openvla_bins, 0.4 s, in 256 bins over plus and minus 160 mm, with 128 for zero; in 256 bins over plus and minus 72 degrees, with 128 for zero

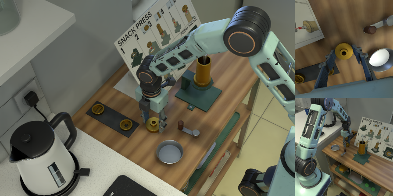R 23 87 1389, 5 61 79, 79 45 -41, 58. Base. Camera 1176, -5 -61 -79

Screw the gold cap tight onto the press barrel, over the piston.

128 126 126 128 128 128 89 128 128 128
